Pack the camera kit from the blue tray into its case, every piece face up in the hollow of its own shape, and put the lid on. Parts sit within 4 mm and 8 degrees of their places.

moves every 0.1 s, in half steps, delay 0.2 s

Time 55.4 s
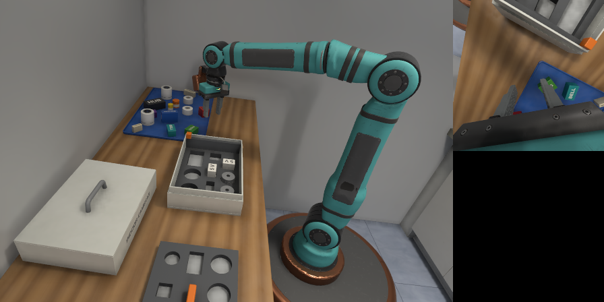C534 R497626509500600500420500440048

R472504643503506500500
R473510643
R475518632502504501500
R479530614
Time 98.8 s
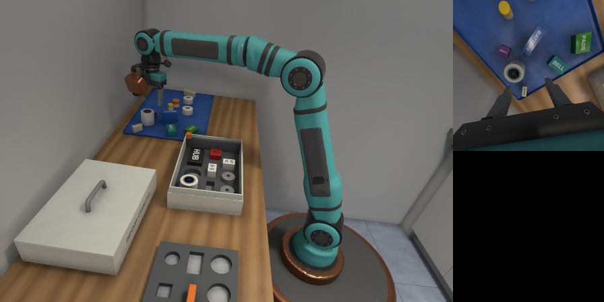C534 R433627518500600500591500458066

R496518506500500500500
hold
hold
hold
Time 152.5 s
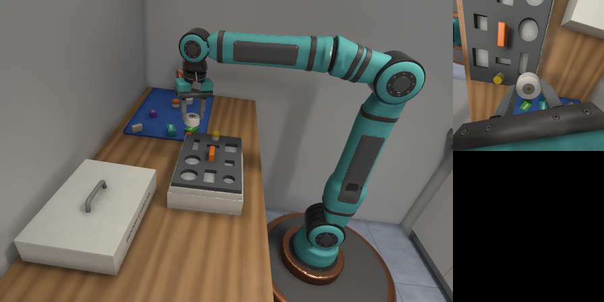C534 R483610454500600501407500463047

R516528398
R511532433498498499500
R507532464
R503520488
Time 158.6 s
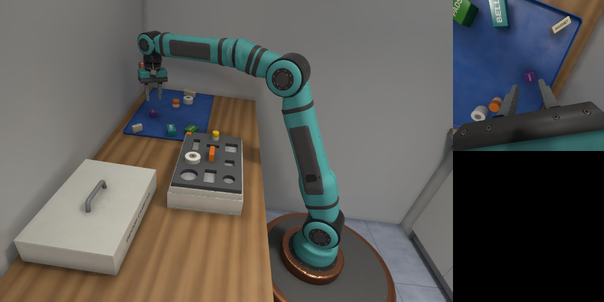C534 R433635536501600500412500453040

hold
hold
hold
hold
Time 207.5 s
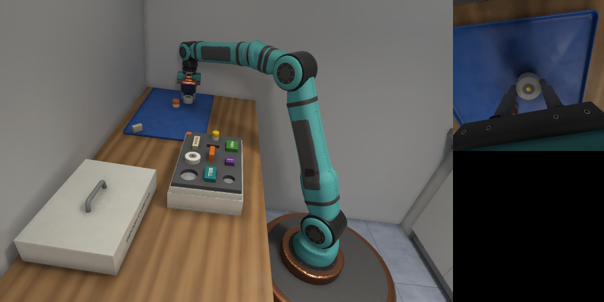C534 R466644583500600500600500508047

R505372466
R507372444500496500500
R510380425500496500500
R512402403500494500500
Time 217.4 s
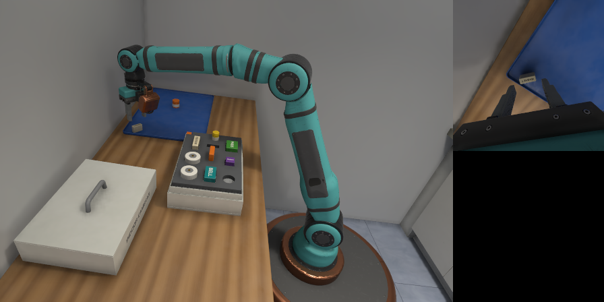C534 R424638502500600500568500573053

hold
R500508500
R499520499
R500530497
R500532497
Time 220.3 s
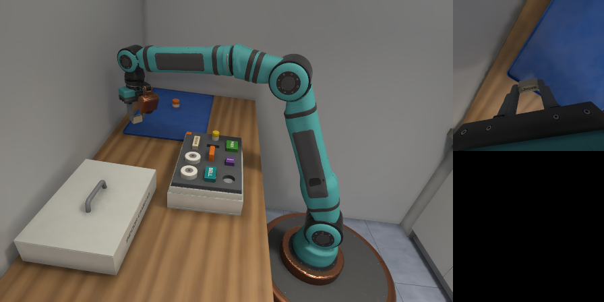C534 R426633501500600500573500569039

R587402448500534500500
R602424436500534500500
R614450430500534500500
R621470426500534500500
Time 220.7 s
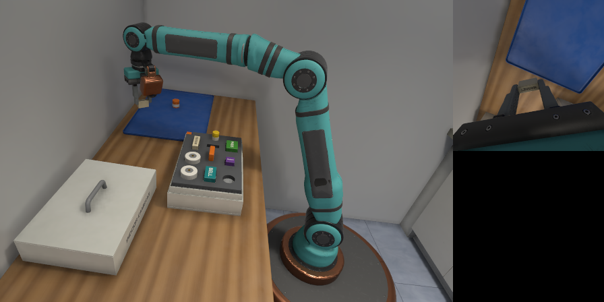C534 R437615495500600500584500554039

R624486426500536500500
R624494426500536500500
R624498424499536497500
R626498425498534499500
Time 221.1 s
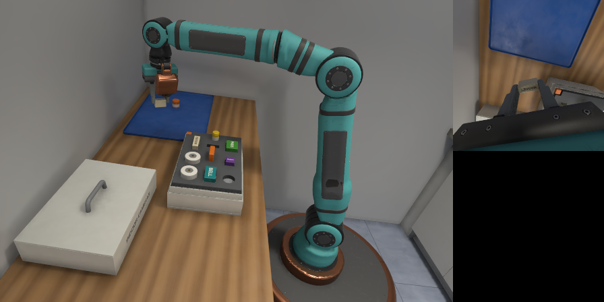C534 R456610483499600500593500536039

R626498425498534499500
R625498425500534500500
R624502424500534500500
R621510426500532500500
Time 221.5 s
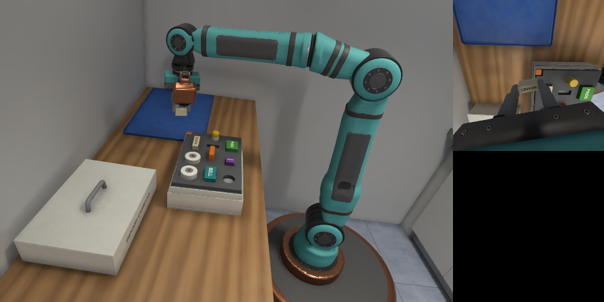C534 R479610468500600500599500514039

R612518434498526500500
R594528444
R562532464498508498500
R534532479
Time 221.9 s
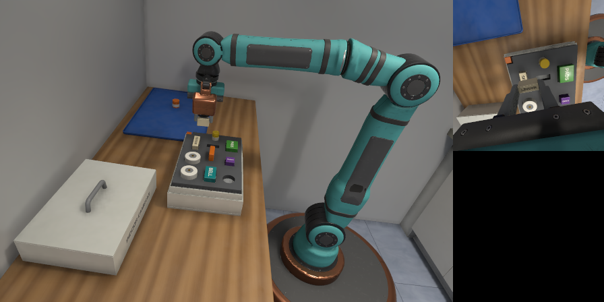C534 R496612458499600500600501499039

R514522492
hold
hold
R502498500
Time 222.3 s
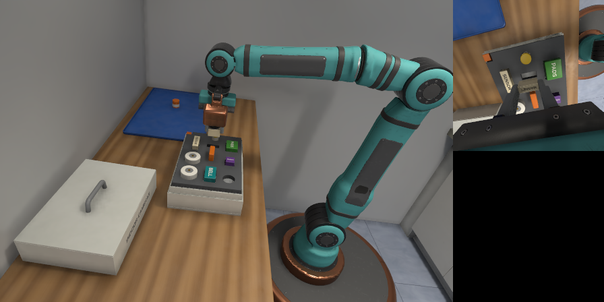C534 R501617455500600500600500497039

hold
hold
R502510500
R504522500
R502538500
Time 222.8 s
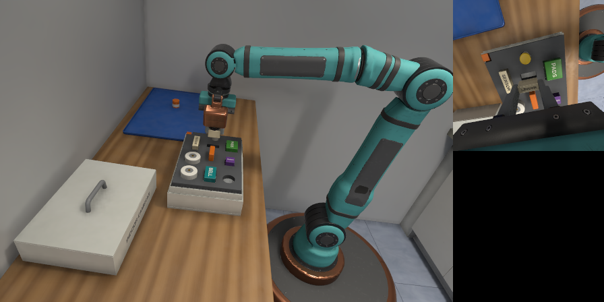C534 R502618455500600500600500497039

R502548500
R502546500
R502542500
R502532500
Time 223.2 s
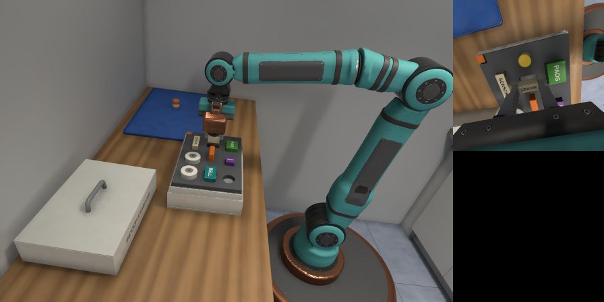C534 R502625455501600500600499497039

R502526500
R502516500
hold
hold
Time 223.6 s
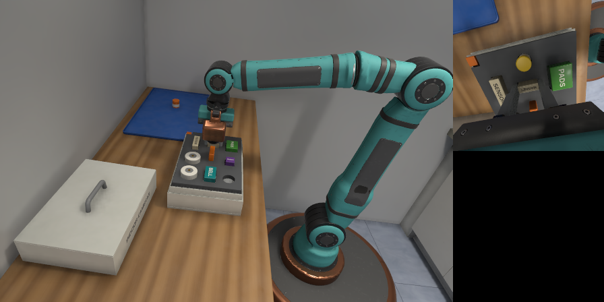C534 R502630455500600500600500497039

hold
hold
R502500500500500500510
R502500500500500500506
hold
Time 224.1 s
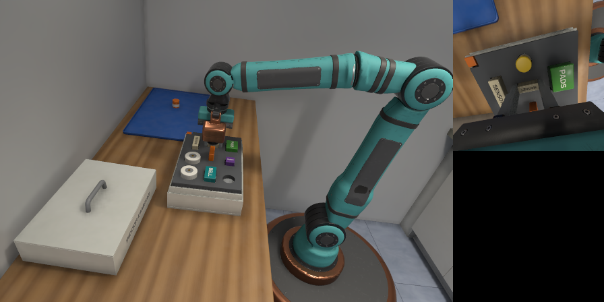C534 R502630455500600500600500497048

R502498500
R502494500
R502484500
R500470502
R498454508
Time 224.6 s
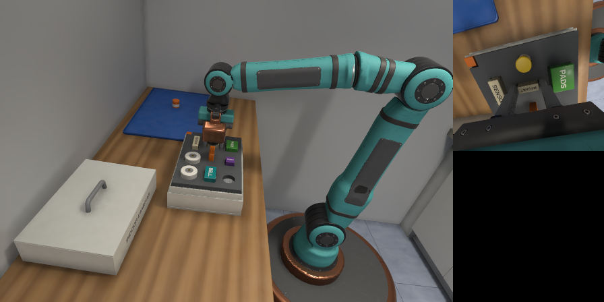C534 R502630455500600500600500497045

R493446522
R480450553
R465460585
R453474611502502500500
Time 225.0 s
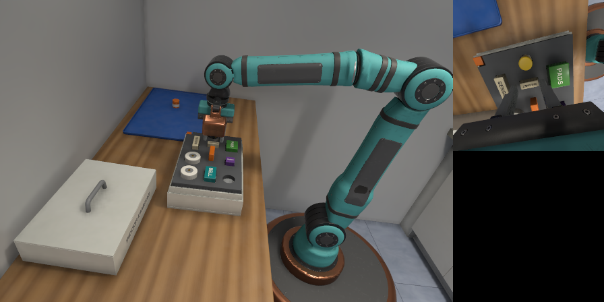C534 R501623457500600500600500497045

R448484626
R446490630
R445494632500502500500
R445496634
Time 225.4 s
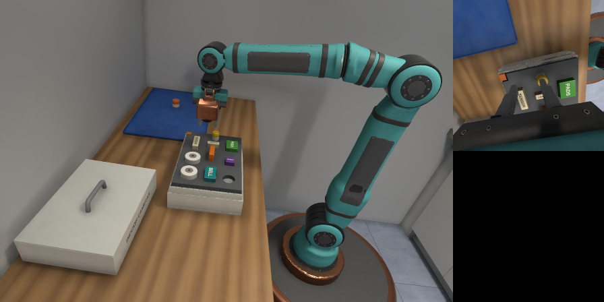C534 R492619477500600500600500496045

R445498634502504502500
R446498635
R446498633
R445498633502502500500
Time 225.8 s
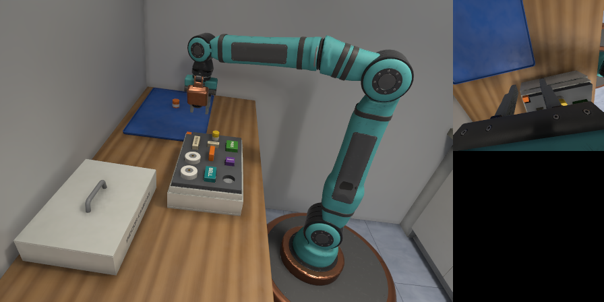C534 R483619499500600500600500494045

R446498633
R444498634
R446498632502502500500
R446500632
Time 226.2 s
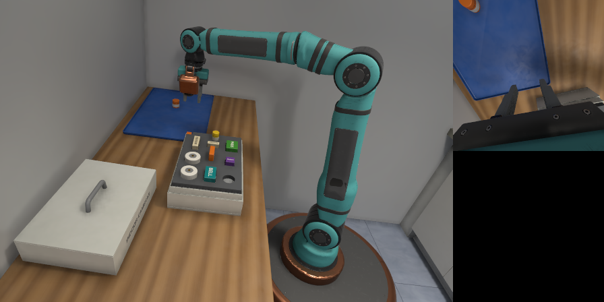C534 R474619519500600500600500494045

R447500632
R445506630500502502500
R445514628
R447530624500502500500
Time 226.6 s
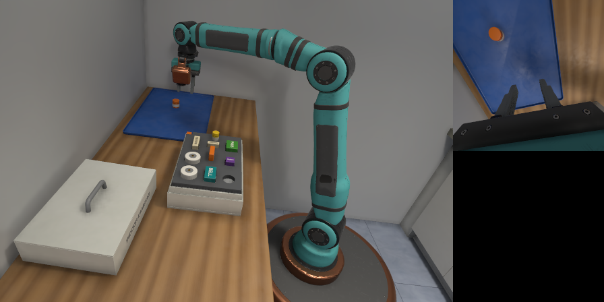C534 R465619541500600500600500493045

R451546616502502500500
R461564593
R473574564
R487566533
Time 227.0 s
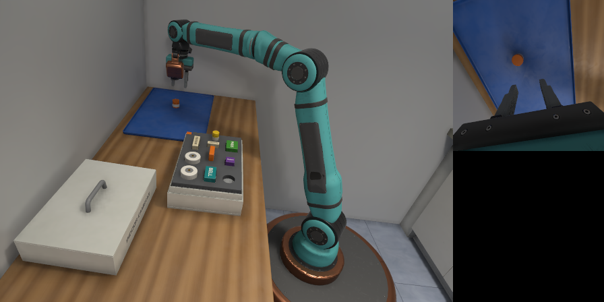C534 R456625561500600499600500492045

R495548514
R500526502
hold
hold
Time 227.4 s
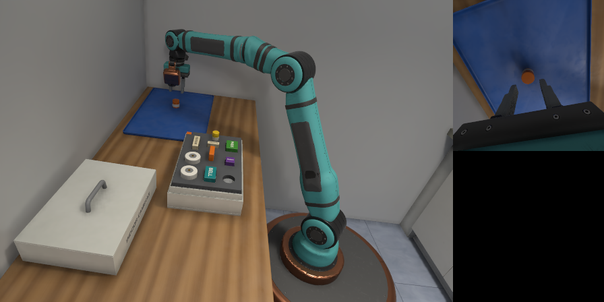C534 R454635568500600500600500491045

hold
hold
R500508498
R500522498
R500532498
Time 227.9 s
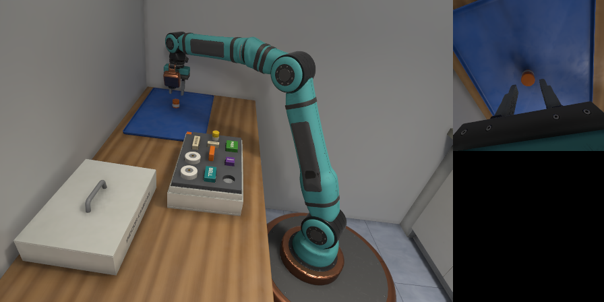C534 R454636568500600500600500491045

R500536496
R500534496
R500530498
R502526498
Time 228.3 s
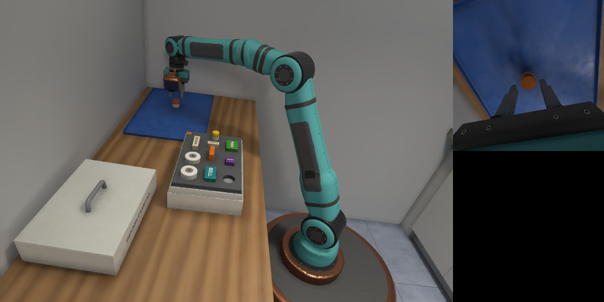C534 R453642568500600500600500491045

R502522498
R502514498
hold
hold
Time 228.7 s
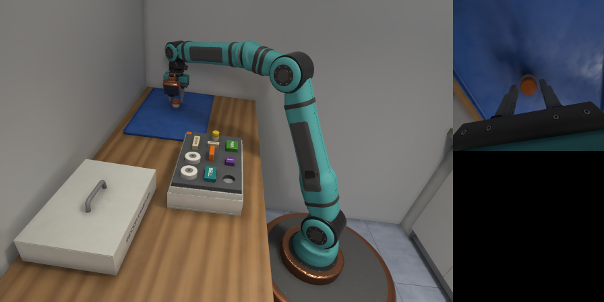C534 R453647567500600500600500491045

R502498498500502500484
hold
hold
hold
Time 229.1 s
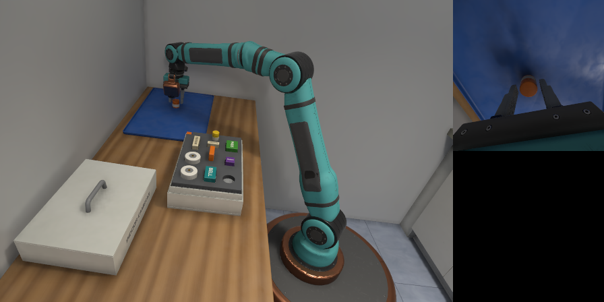C534 R453647567500600500600500491033

hold
R502498498500500500494
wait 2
R502482498
R502464498
R502432496
R503404490
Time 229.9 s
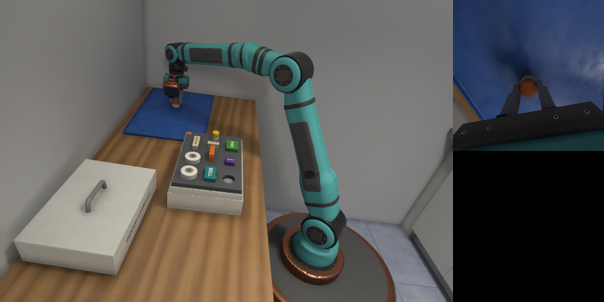C534 R453646568500600500600500491032

R508380477
R515368462
R525370443
R533382423
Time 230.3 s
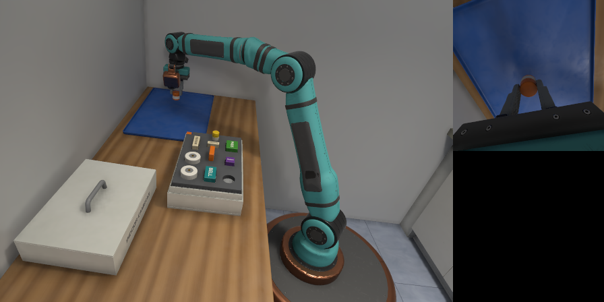C534 R454631566500600500600500491032

R541404402
R545426383
R550452373
R554472366
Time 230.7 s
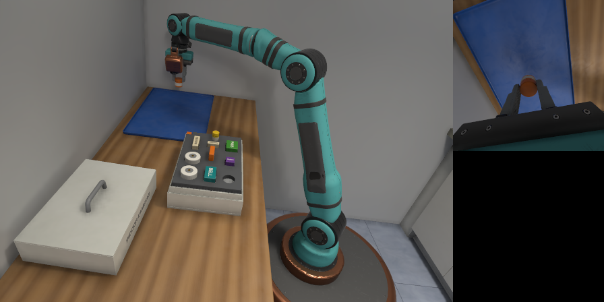C534 R459613553500600500600500491032

R555486364500502500500
R557494362
R557496362
R556498362
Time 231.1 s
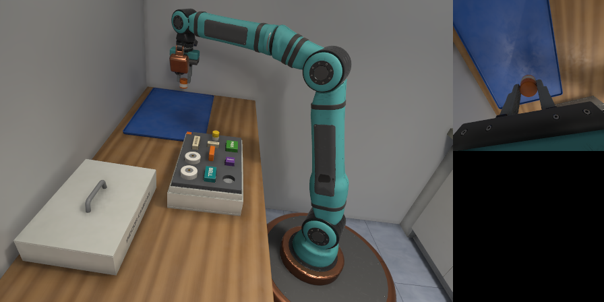C534 R468608532500600501600500490032

R556498362
R556498361
R556496361
R556496361
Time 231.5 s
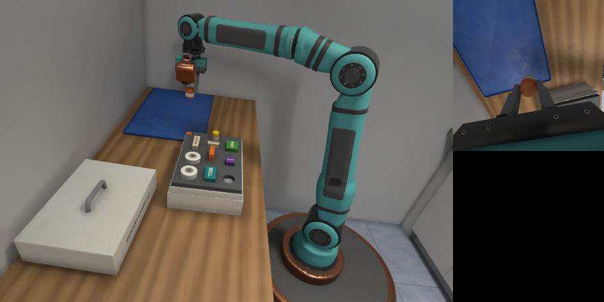C534 R477608509500600501599500490032

R556498363498502500500
R556498363
R556498363
R557496363
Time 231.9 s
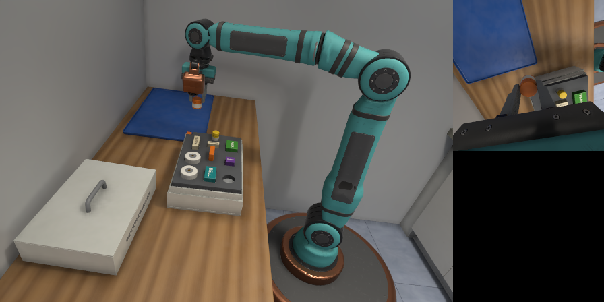C534 R487608483500600501599500489032

R557496363
R557498363
R557498363
R555498363
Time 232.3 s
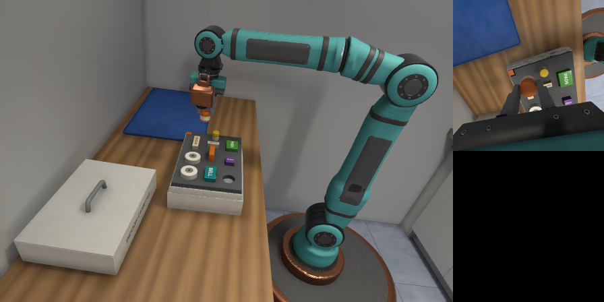C534 R495608464500600501599500489032

R557498363
R555500363498502500500
R557504363
R555508365
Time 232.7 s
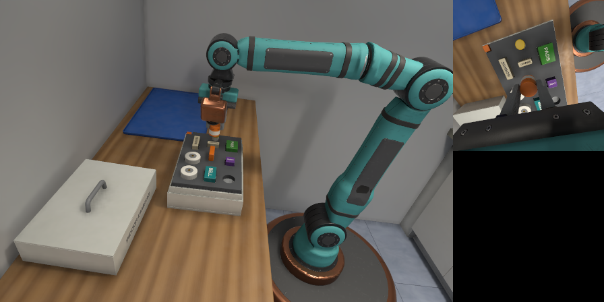C534 R504609441500600501599500489032

R550518377
R542526396
R530532430
R516532462
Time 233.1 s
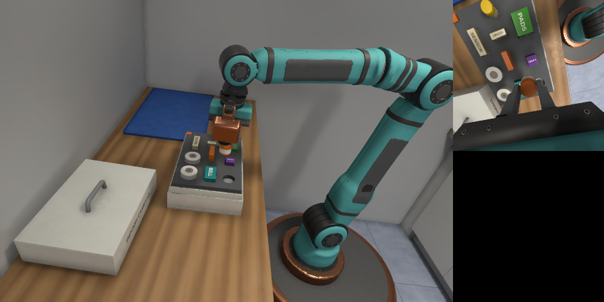C534 R512611420500600501599500488032

R506522485
hold
hold
hold
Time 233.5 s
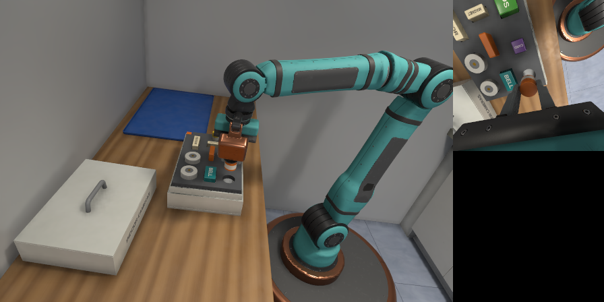C534 R515616413500600500599500488032

R502510500
R502522500
R502538500
R502548500
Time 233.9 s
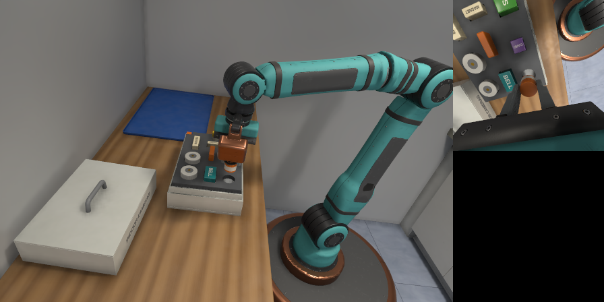C534 R515617413500600500599500488032

R502548500
R502542500
R502532500
R502524500
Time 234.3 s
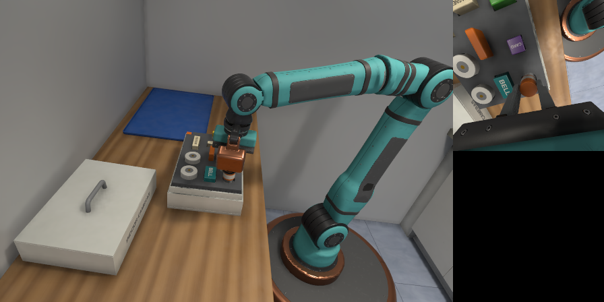C534 R515625413500600500599500488032

R502516500
hold
hold
hold
